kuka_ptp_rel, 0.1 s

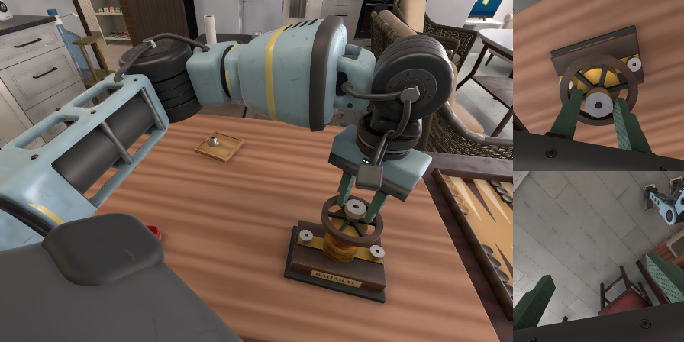R joints 137 34 55 132 63 97 7, 14 -527 1052, 0 0 -100, 0 100 0, 110. L joints 125 27 -85 101 -83 97 -111, 489 93 982, 1 -1 -100, 9 100 -1, 37. Torso joints 381. Base. Head 40 42. Camera 188 53 1290, 57 47 -67, 64 -77 0

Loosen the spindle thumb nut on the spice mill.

L: PTP_REL {A1 -0.51, A2 0.00, A3 0.61, A4 0.10, A5 -0.51, A6 0.41, A7 -11.71}
